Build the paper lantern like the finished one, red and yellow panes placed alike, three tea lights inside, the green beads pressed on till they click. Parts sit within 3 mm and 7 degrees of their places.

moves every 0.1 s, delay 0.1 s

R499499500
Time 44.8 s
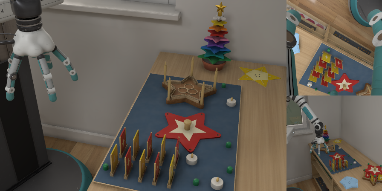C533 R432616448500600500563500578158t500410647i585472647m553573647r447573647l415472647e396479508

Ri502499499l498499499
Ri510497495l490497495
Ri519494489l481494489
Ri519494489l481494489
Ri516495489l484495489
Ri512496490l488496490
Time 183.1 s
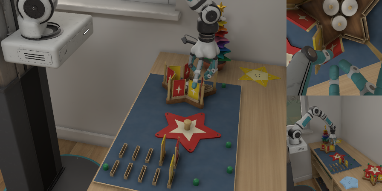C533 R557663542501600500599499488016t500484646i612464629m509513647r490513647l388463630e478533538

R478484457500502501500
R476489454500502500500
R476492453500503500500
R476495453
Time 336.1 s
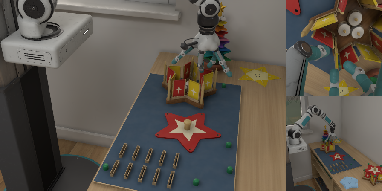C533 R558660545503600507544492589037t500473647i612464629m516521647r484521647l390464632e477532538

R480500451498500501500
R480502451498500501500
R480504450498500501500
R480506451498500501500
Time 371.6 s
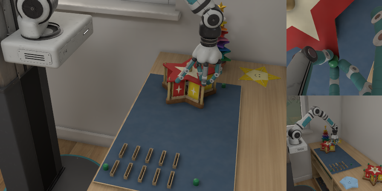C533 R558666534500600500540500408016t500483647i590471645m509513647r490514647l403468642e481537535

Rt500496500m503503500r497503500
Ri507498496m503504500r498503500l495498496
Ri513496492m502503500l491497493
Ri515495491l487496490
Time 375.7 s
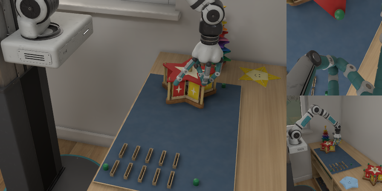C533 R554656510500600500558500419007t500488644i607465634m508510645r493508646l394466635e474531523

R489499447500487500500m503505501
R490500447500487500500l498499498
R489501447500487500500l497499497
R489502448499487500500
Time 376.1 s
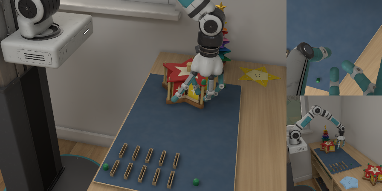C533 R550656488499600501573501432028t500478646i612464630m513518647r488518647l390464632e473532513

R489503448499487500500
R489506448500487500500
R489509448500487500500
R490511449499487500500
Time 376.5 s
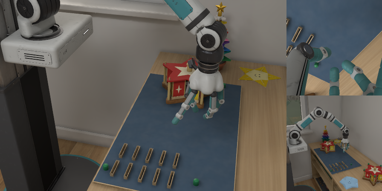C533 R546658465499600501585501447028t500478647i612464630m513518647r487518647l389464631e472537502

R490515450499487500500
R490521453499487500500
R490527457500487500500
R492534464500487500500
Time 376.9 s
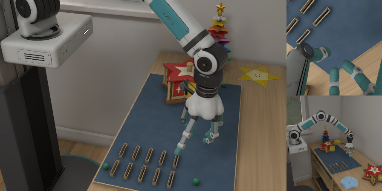C533 R542666444499600500594501465028t500478647i612464630m513518647r487518647l389464631e473547491

R494539472499487499500
R496537483499489499500
R497529492499492500500
R499515498
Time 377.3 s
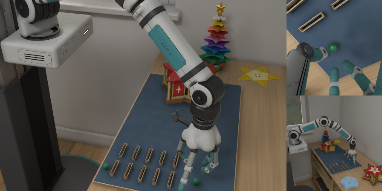C533 R539682433499600501598501482028t500478647i612464630m513518647r487518647l389464631e476560485

R499504501
R500499501500500499500
hold
hold
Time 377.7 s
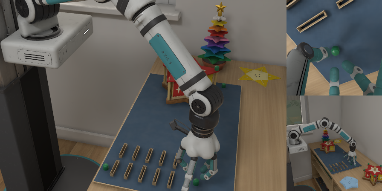C533 R539685433499600500599501484028t500478647i612464630m513518647r487518647l389464631e476560484

R500504502
R500510503
R500514502
R500515501
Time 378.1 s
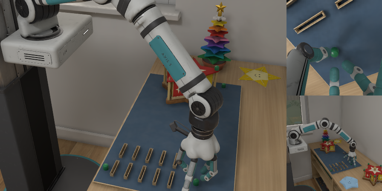C533 R540688434500600500599500484028t500478647i612464630m513518647r487518647l389464631e477563484

R499513501
R499509500
R499505500
R499502500
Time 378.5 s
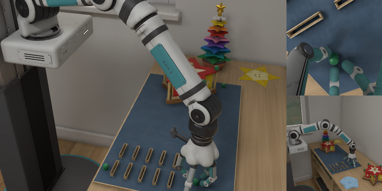C533 R540693434499600500599501484028t500478647i612464630m513518647r487518647l389464631e478566483

hold
Rt500502500m499498500r501498500l499499498
Rt500505500m497496500r503496500
Rm497496500
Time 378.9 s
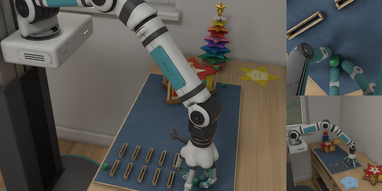C533 R540693434500600500599500484025t500480647i612464630m512517647r488517647l390464632e478566483

Rt500505500m496496500r503495500l497499497
Rt500505500m496495500r503495500
Rt500505500r503495500
Rt500501500r501499500
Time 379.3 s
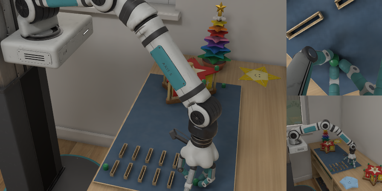C533 R540693434500600500599500484015t500484647i612464630m509513648r491513648l390464632e478566483

Rt500503497m498497497r502497497l497499497
Rt500507495i496501504m496494495r504495495l500501500
Rt500510495i494502505m495493495r505493495l503501503
Rm495494496l506502505
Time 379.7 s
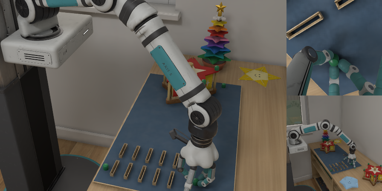C533 R540693434500600500599500484013t500485646i610464632m509511646r491512646l392465634e478566483

Ri494502505l506502504
Rt500508495i494502505l505502504
Ri494502505l505502504
Ri494502504l506502504
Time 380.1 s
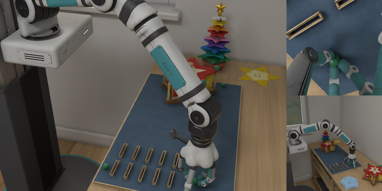C533 R540693434500600500599500484013t500485646i603466638m508512646r491512646l398467638e478566483

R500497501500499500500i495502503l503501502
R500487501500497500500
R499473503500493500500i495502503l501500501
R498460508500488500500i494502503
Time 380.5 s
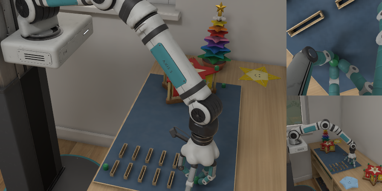C533 R540688434500600500599500489013t500485646i598469641m508512646r491512646l401468641e477562484

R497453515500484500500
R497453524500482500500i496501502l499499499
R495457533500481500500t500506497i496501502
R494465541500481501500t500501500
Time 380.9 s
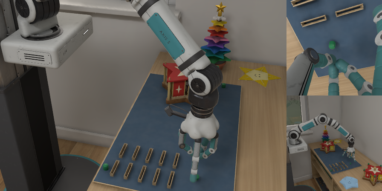C533 R539669444500600500599500515001t500493642i592470644m506507644r493507644l403468642e472545492

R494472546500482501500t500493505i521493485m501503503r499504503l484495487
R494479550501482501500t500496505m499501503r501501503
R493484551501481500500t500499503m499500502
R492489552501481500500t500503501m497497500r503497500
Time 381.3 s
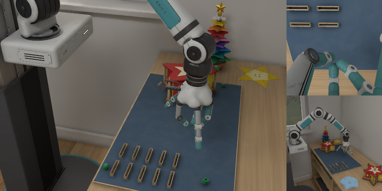C533 R536659465500600500591501542007t500488647i610464632m507509647r493509647l391464633e468532504

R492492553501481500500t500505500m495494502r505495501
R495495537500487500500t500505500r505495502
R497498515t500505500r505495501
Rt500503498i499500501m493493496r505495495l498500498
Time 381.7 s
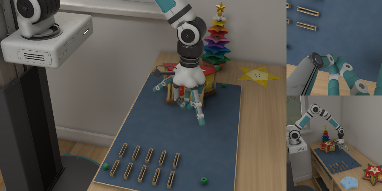C533 R534657480500600499581501558000t500494647i612463629m507506651r494506651l389464631e465526512

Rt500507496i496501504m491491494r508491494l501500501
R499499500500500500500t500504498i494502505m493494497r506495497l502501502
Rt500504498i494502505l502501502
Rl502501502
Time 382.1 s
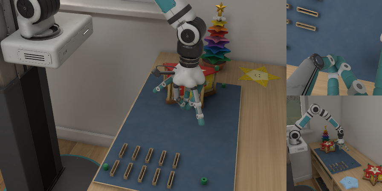C533 R534657480500600499581501558000t500494647i607465634m506505651r494505651l391465633e465526512

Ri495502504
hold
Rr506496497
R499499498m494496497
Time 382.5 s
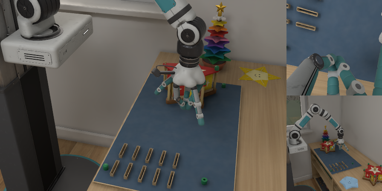C533 R534657480500600499581501558000t500493647i603467637m506504650r494504650l393465634e465526512

R502499488500503500500t500500498i501499499m497499498r503499498l499500499
R505500475500508500500t500492499i507498495m503507499r497507498l497499497
R508502461500512500500t500485500i510497492m507513498r496509496
R511504452500515499500t500487500i509497492m507514496r495511496
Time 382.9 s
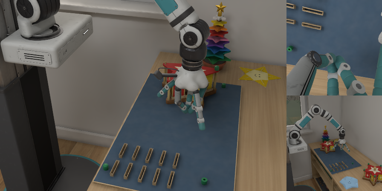C533 R537658470499600499587501550005t500487646i608465634m507506649r492506648l393466635e467530507

R512508448500516499500m507513498r494511499l497499497
R511512448500517500500i502499498m504507499r495508500
R511519451500517500500
R511525454500516499500i504499496r499502500
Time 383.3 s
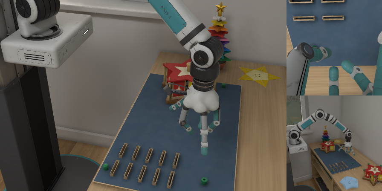C533 R542663448499600500596501527027t500478646i611464631m513518647r487517646l394466635e473543495

R509534462500516499500i502500498r500501500
R506541470499516499500i501500499
R503540482499514500500i502499498
R501532493499511499500
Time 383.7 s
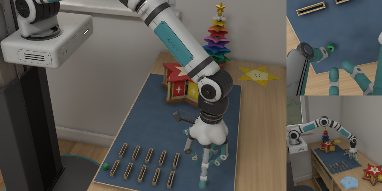C533 R545680435499600501600501504028t500478646i611464631m513518647r487517646l394466636e478561486

R500518499499506499500i502499498
hold
hold
R500499501500500500500
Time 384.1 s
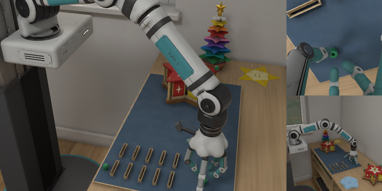C533 R546685434500600500600500499028t500478646i613463629m513518647r487518646l394466636e478564485

hold
R500500500
R501501497
R502504496
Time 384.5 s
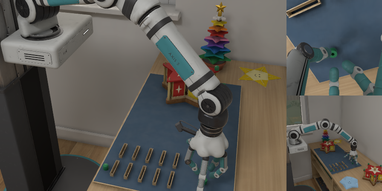C533 R546685434500600500600500499028t500478646i613463629m513518647r487518646l394466636e479565485

R501506498
R500509500
R499512500
R499514501
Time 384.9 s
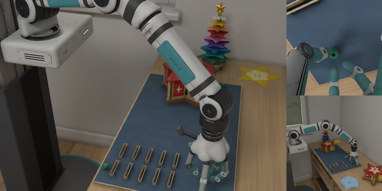C533 R547689433500600500600500499028t500478646i613463629m513518647r487518646l394466636e480569484

R499512500
R499508500
R499504500
hold
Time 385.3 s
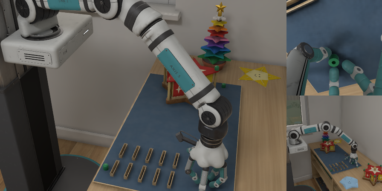C533 R547694433500600500600500499028t500478646i613463629m513518647r487518646l394466636e480572484

hold
Rt500501500m499499500r501499500l493497493
Rt500504500m497496500r503496500
hold
Rt500504500m496496500r503496500
Rt500504500m496495500r503496500
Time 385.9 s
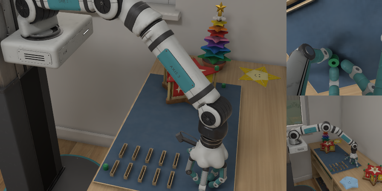C533 R547694433500600500600500499021t500482646i613463629m511515647r489515647l392465633e480572484

Rt500504500r503496500l495499496
Rt500505500m496495499r503496500
Rt500499500m499499499r503496500
Rt500502499m498497498r501499499
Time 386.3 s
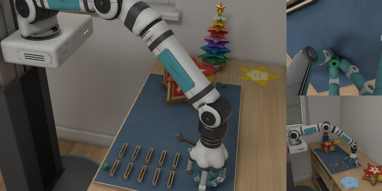C533 R547694433500600500600500499014t500484647i613463629m509512648r492511647l389464631e480572484

Rt500506497i498501501m497494497r503497497l499500499
Rt500510495i495502504m495493496r504495496l503501503
Rt500508496i494502505m496494497r503496497l506502505
Ri494502505l507502506
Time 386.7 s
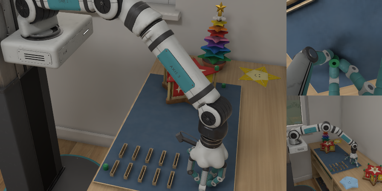C533 R547694433500600500600500499012t500485647i610464632m508512647r492510647l390465632e480572484

Ri494502505l506502505
Ri494502505l504501503
Ri494502504m497493496
Ri494502504
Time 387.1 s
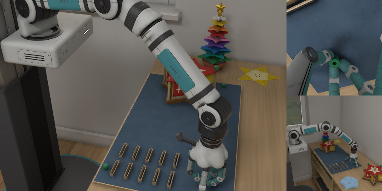C533 R547694433500600500600500499012t500485647i603467637m508512648r492511646l398467638e480572484

R499498501i494502504
R499488501500498500500i493502504
R499475503500494500500i493502504
R498462509500489500500
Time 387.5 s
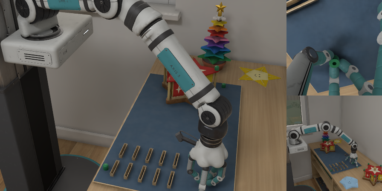C533 R547690433500600500600500501012t500485647i596469642m508512647r492510646l399467639e479568485

R496455517500485500500i496501502
R494455527500483500500
R493461536500483500500
R492469543500483500500t500508496i498501501m496492496r503495497l501500501
